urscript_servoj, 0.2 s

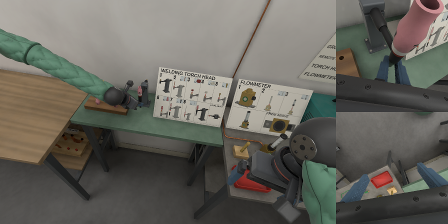R joints -37 86 65 119 101 -116 28, 499 -611 1212, 0 0 -100, 0 100 0, 110. L joints 103 22 -117 105 44 -51 -92, 853 -80 958, 68 -24 -69, -34 -94 0, 15. Torso joints 665. Base. Camera 289 -422 1604, 65 19 -73, 38 -92 10
servoj([-0.6380, 1.4964, 1.1319, 2.0783, 1.7632, -2.0244, 0.4922]) # right
rq_move(0) # right
servoj([1.7906, 0.3838, -2.0443, 1.8254, 0.7630, -0.8932, -1.6075]) # left
rq_move(221) # left
set_torso([0.665])
set_base([0.000, 0.000, 0.0000])

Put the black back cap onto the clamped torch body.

servoj([-0.6378, 1.4952, 1.1321, 2.0800, 1.7628, -2.0245, 0.4927]) # right
servoj([1.7763, 0.3291, -2.0204, 1.8057, 0.7783, -1.0999, -1.4295]) # left
rq_move(235) # left
